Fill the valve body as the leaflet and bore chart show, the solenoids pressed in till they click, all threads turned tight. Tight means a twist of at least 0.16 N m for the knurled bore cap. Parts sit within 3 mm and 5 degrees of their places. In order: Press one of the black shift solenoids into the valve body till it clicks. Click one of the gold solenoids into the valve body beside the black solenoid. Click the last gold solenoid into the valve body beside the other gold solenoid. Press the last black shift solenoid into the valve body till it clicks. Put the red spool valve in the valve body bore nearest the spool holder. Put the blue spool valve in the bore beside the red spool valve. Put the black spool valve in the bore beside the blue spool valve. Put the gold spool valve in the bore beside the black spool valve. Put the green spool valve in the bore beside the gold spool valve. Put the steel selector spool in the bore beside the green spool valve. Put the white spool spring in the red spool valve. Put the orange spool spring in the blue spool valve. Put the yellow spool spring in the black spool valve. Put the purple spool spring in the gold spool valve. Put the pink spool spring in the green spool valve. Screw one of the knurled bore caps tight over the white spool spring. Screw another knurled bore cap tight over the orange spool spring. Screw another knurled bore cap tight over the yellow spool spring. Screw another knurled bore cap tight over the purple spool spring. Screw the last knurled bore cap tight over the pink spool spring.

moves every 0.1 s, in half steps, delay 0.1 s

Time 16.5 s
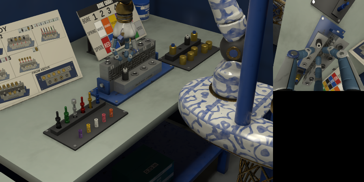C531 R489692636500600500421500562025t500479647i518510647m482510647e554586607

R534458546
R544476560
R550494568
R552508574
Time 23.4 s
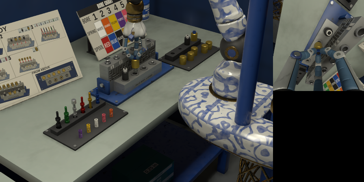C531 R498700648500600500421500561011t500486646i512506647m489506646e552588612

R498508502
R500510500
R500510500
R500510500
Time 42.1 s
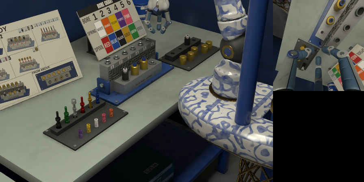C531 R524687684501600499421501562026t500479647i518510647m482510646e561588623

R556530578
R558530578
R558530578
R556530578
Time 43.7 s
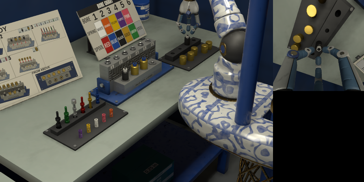C531 R558709731500600499421501562026t500479647i518510647m482510646e566612658

hold
R500514500
R500526500
R500526500
R500518500t500503500i497499500m502499500
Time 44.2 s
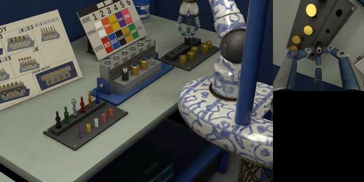C531 R558712731500600499421501562026t500479647i518510647m482510646e565613659

R500510500500498502500t500505500i495498500m504498500
R500504500t500505500
R500500500500500500500t500505500i495497500m504498500
R500500500t500505500i495497500m504498500
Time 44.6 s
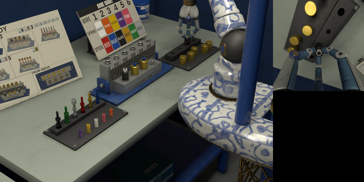C531 R558715731500600499421500561017t500484647i515509647m485508646e565614659

Rt500505500i500500499m504498500
Rt500500499i501500499m504498500
Rt500502499i496498499m501499500
Rt500506497i490494496m505496497
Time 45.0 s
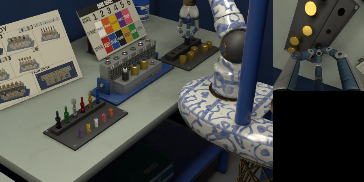C531 R558715731500600499421500561014t500486647i514508647m488507647e566614659

R500496498t500510496i487492494m509495494
R500484500
R500466498
R496452490
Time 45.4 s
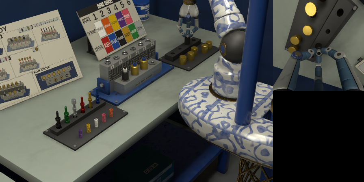C531 R558712731500600499421500561011t500487647i513508647m489507646e566612658

R486448480t500509496i487491493m510494494
R470458458t500510495i486491492m512493493
R456472438t500511495i485490491m513493493
R448480426
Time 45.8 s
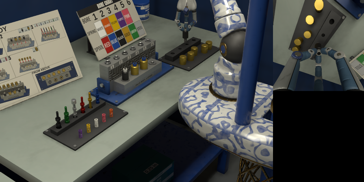C531 R553703724500600500421500561011t500487647i513508647m489506646e565607653

R444486420
R444488420m513493492
R442488418
R442488418
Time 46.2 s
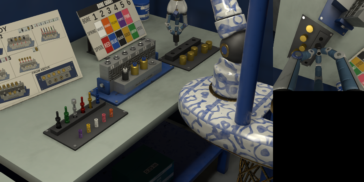C531 R541700707500600500421500561011t500488647i513508647m489507646e561597640

R442488418
R444488420
R444488420
R444488422
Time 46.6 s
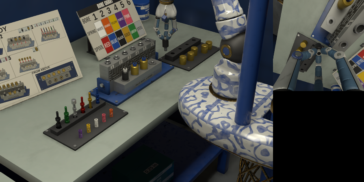C531 R527697686501600500421500561011t500488647i513508647m489506646e559590626

R444490424
R456500438
R470508456
R484512476
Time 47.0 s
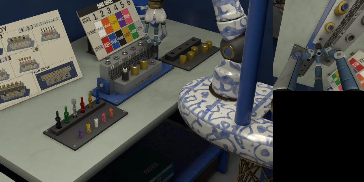C531 R518697673501600500421501561011t500488647i513508647m489506646e558588620

R494514492
R498510500
hold
hold
